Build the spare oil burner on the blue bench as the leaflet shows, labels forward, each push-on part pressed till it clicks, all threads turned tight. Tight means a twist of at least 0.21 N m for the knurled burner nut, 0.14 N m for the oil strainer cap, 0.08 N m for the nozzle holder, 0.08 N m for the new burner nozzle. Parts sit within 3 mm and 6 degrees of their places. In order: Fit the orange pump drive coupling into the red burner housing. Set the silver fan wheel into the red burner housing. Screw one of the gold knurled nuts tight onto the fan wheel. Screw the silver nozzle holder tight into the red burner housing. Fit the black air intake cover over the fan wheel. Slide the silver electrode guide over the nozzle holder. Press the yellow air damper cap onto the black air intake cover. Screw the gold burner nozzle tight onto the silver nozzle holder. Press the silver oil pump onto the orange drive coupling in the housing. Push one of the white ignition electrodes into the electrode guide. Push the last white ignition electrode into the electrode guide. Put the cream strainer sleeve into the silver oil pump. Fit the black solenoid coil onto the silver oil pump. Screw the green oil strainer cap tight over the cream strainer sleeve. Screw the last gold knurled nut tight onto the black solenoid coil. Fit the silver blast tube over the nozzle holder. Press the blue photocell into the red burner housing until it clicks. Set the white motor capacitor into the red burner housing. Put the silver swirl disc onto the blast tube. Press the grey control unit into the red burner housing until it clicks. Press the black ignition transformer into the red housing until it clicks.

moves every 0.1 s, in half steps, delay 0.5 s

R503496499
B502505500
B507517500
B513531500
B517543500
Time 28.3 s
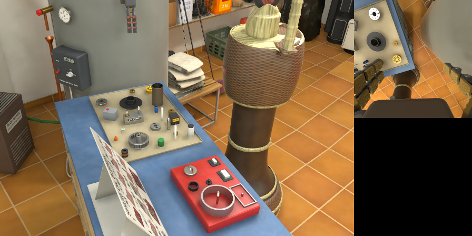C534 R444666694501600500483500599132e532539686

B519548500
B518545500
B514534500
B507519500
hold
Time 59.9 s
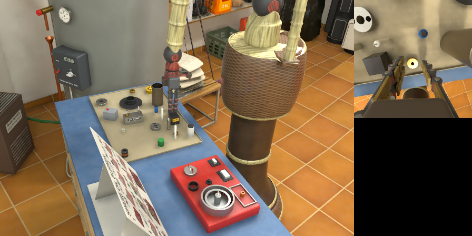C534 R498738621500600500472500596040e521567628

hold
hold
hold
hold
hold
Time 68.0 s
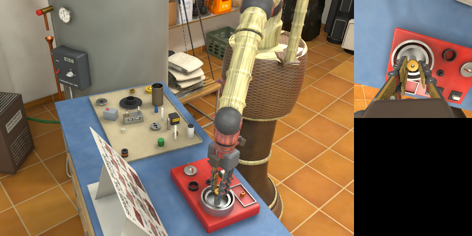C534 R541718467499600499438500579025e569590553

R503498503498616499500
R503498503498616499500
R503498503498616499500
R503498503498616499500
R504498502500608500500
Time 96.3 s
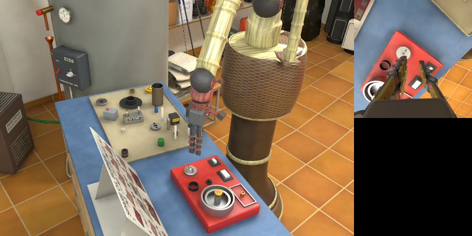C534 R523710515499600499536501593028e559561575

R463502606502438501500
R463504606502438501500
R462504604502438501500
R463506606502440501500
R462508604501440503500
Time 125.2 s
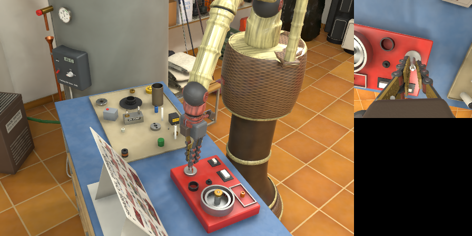C534 R518719506500600500443500582014e555571569

R504496502500618500500
R504496502500618500500
R504496502500618500500
R504496502500618500500
R504496502500618500500
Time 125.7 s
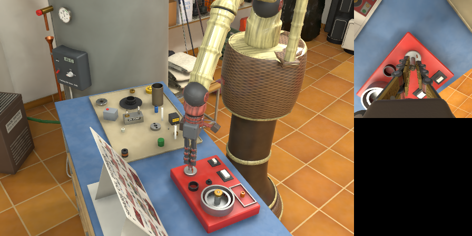C534 R519719506499600500542500591014e555572569

R503496503500592500500
R503496503500548500500
hold
hold
hold
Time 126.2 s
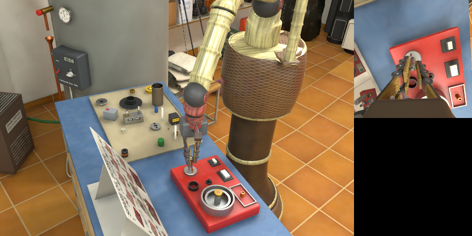C534 R519719506500600501600500510014e555572569

R503496503500500500510
R503496503500500500509
hold
hold
hold
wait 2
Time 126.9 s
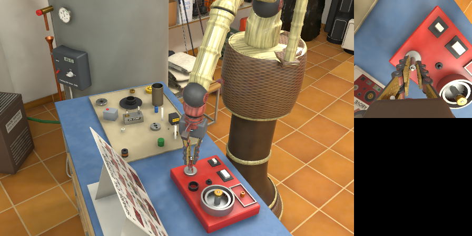C534 R519719506500600501595500468014e555572569

hold
R502496501500476500500
R502496501500432500500
R501496503499396502500
R503496503499384502500
R503494503500384500500
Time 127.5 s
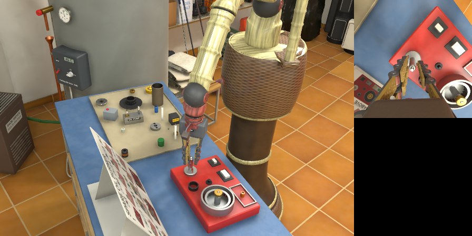C534 R519719506500600501595500468023e555572569

R503494503500384500500
R501496503500382500500
R502498505500382500500
R501496503500384500500
R501494503500384500500
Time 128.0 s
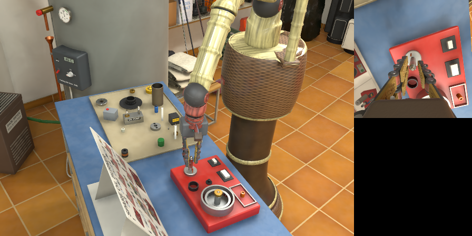C534 R519719506499600501596501528023e555572569

R501494503500382500500
R500496504500382500500
R500496504500384500500
R501496503500384500500
R501496503500384500500
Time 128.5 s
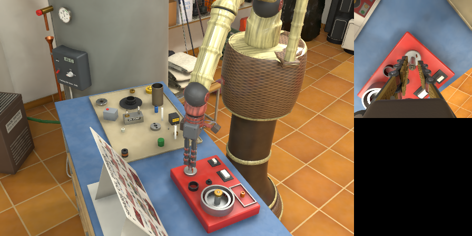C534 R519719506499600500525500597023e555572569

R501496503500382500500
R501496503499382502500
R501496503499384502500
R501496503500384500500
R500494500500384500500
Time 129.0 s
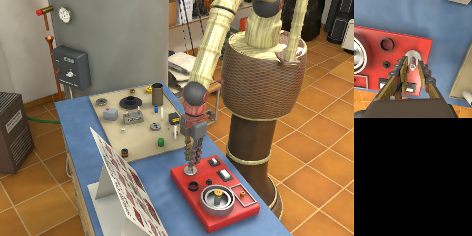C534 R519719506500600499430500572023e555572569

R500496500500382500500
R501496503500382500500
R503496503500382500500
R503496503499384502500
R504496502499384502500
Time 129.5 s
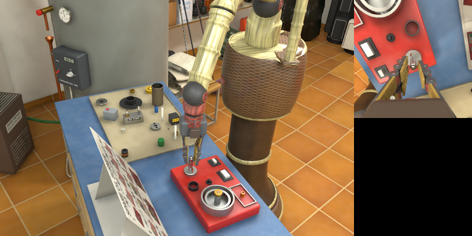C534 R519719506501600499403501477023e554572569

R504496502500384500500
R502496501500382500500
R501498503500382500500
R501496503500408500500
R503496503500452500500
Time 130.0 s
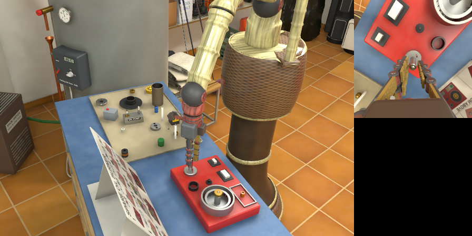C534 R518719506501600500470501405023e554572569

hold
hold
R502494501500502500484
Re494504489
hold
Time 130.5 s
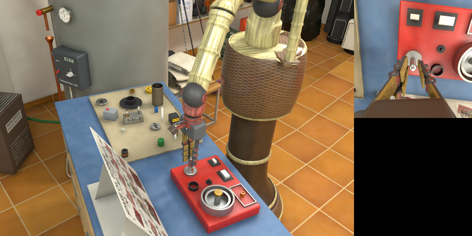C534 R518719506501600501562501422023e555573569

hold
hold
hold
hold
hold
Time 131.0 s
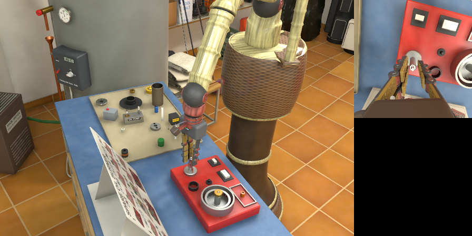C534 R518718505501600501567501425023e555573569

hold
hold
hold
hold
R501496503499524502500
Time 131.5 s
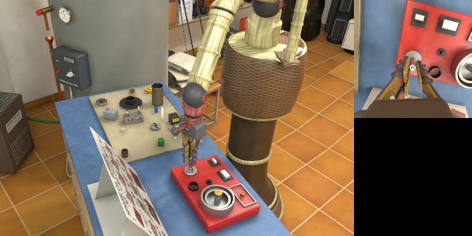C534 R518719505501600501566501425014e554572568

R501496503499568502500
R501496503500602500500
R501496503500616500500
R501496503500618500500
R501496503500618500500
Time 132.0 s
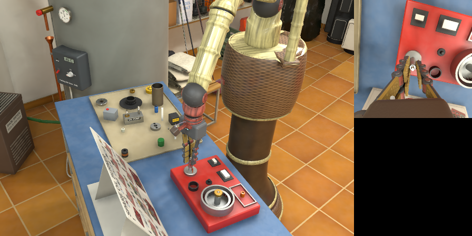C534 R518719505501600501566501425013e554572568

R503496503500616500500
R503496503500616500500
R503496503498618499500
R502496505498618499500
R503496503500618500500
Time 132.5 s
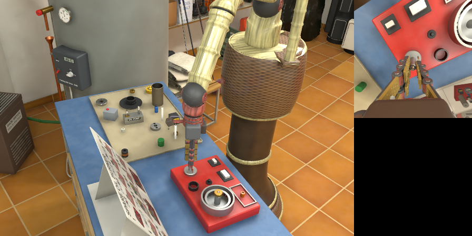C534 R518719506501600501491501400013e554572569

R503496503500618500500
R503496503500618500500
R503496503498616499500
R503496503500616500500
R503496503500618500500
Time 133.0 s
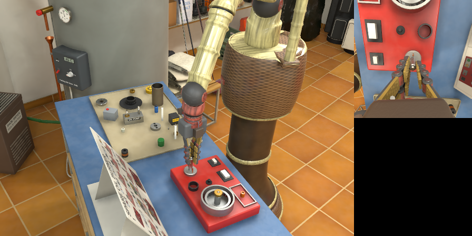C534 R518719506501600500410501457013e554572569

R503496503500618500500
R503496503498618499500
R503496503498618499500
R503496503500618500500
R503496503500618500500
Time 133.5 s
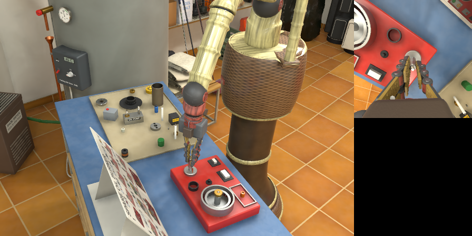C534 R518719506500600500416500555013e555572569

R503496503500618500500
R503496503500618500500
R504496502500616500500
R504496502500610500500
R503496503499596502500
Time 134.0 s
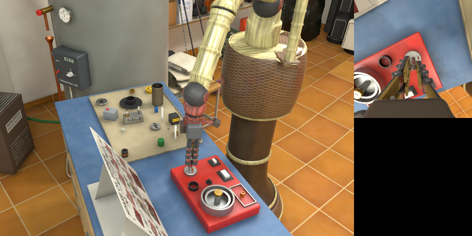C534 R519719506499600500505500600013e555572569

R504496502499576502500
R504496502500552500500
R504496502500532500500
hold
hold
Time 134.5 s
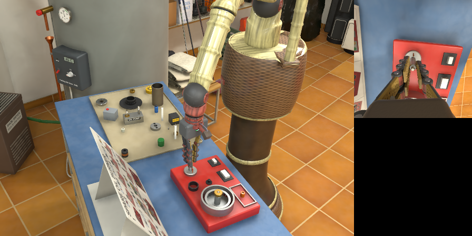C534 R519719506500600501587500549014e555572569

hold
R504496502500502500510
hold
hold
hold
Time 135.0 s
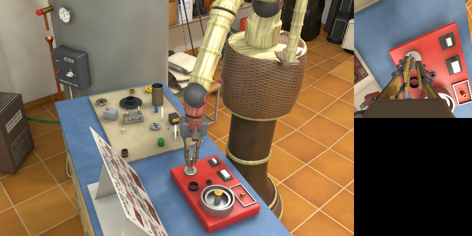C534 R519719506499600501600500510013e555572568

hold
R501496503
hold
hold
hold
hold
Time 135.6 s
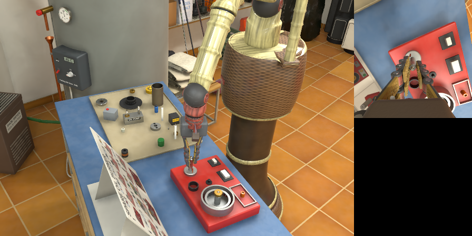C534 R519719506500600501600500509017e555572568

hold
R503478503
R501458503
R499444502498498499500
R498446510
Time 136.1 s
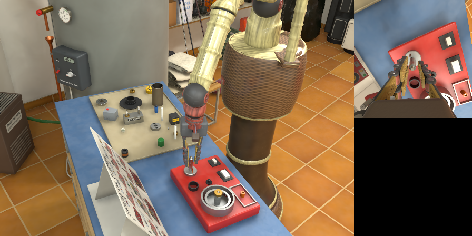C534 R519719506500600501600500509023e555573568

R486456533500494500500
R471468557500488500500
R458480582500480500500
R452486597500472500540
R449490604500466500540
R450494602500464500540
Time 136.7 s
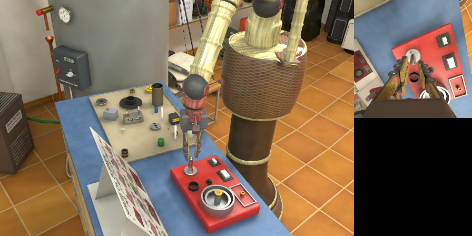C534 R518710506500600501600500510023e556566571

R450498602502466501540
R448498602502466501540
R450500602502464501540
R448500602500464500540
R449502604502464501540
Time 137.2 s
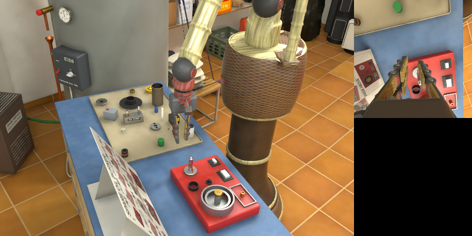C534 R508706526500600500596500529023e550557583

R447502604502464501500
R450502602502464501500
R450504602502464501500
R450504602502464501500
R448506602502464501500
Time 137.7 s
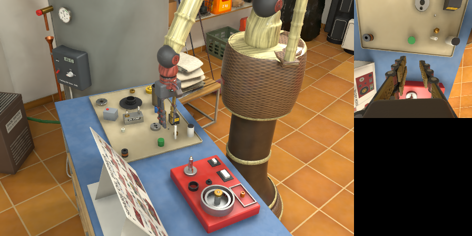C534 R494706551500600500582500557035e541553596

R448506602501464503500
R450508602501464503500
R450508602502464501500
R450510602502466501500
R448510602502466501500
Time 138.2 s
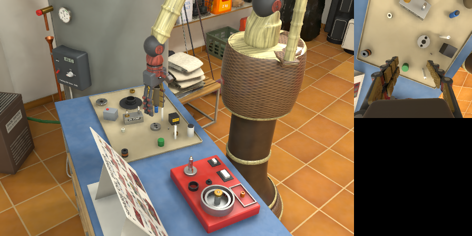C534 R480708577500600500560500580068e532553610

R448512602500464500500
R450514602500464500500
R449518600501464503500
R451522599501466503500
R454528593502470501500
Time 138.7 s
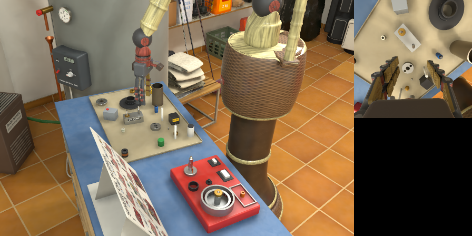C534 R466711603500600500532500595068e523555624

R464536574502480501500
R476544551502488501500
R489544526501494503500
R497536507
R503520499
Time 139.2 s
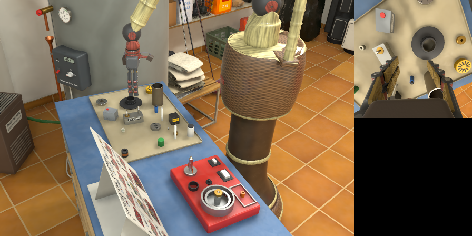C534 R452716628500600499501501600068e515562639

hold
hold
hold
R502512501
R500526500
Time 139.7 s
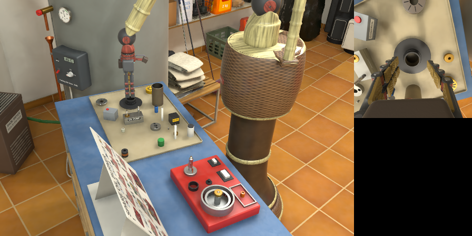C534 R446727639501600500490501600068e508572645

R502536501
R500534500
R502528501
R502518501
R504508502
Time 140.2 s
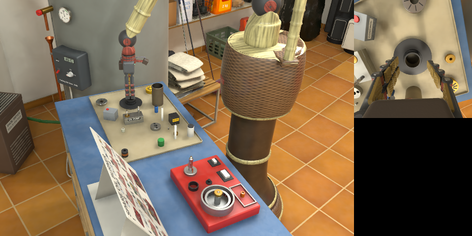C534 R446728639500600500490500600068e508573645

hold
hold
R502496501500500500476
hold
hold
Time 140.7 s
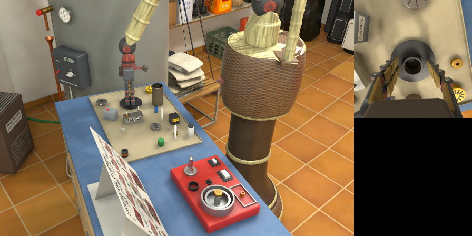C534 R446737639500600500490500600068e505580644

hold
hold
hold
hold
hold
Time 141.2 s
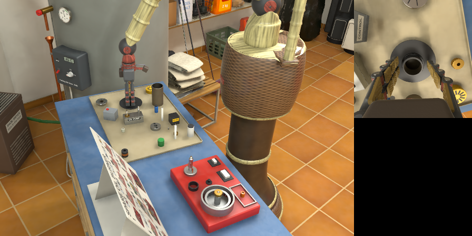C534 R446737639500600500490500600066e505580644

hold
hold
hold
hold
R502474501
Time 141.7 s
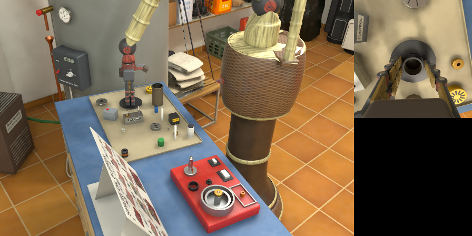C534 R446737639500600500490500600053e505580644

R502450501
R502422501
R508412497
R516412478
R526424455
R540442428
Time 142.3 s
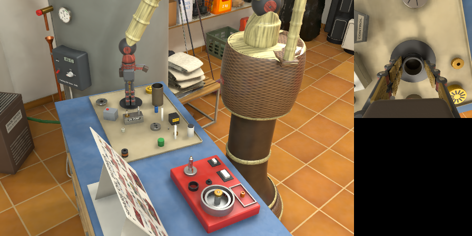C534 R446736639500600500490500600053e505579644

R548452414
R553462405
R553468405
R553474405
R555476406
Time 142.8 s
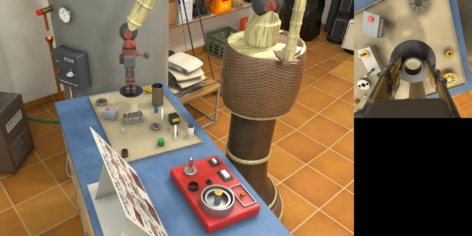C534 R449717634499600500490500600053e513563642

R554478404
R556482404
R554482404
R556484404
R554486404
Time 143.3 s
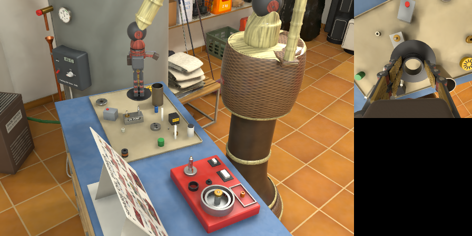C534 R462708611500600501491499600053e523554629

R554486404
R554486404
R554488404
R554488404
R554490404
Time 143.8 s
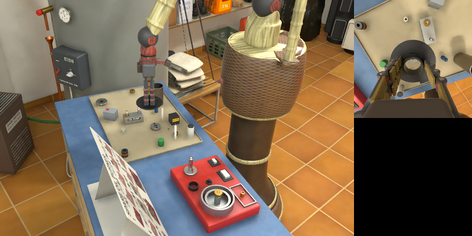C534 R475704586500600501491499600053e532550615

R554490404
R554492404
R554492404
R554492404
R554494404
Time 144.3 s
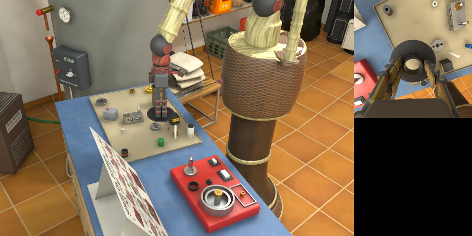C534 R489702561500600501491499600053e541550602

R554494404
R556496404
R556496404
R556498404
R553498405
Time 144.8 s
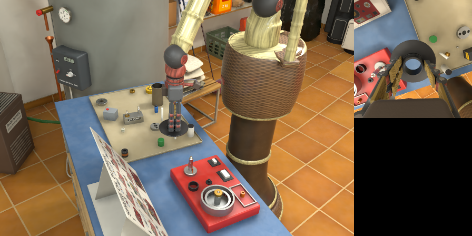C534 R503700535500600501491499600053e549552589

R553498405
R554502404
R556504404
R556506404
R553510405
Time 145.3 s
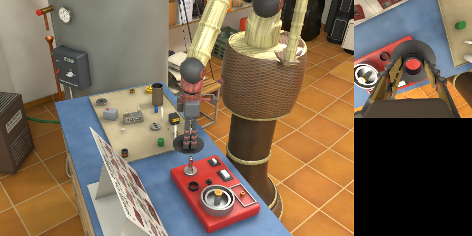C534 R517701510500600501491499600053e557559576

R551518411
R545526426
R535534443
R520538469
R508540492
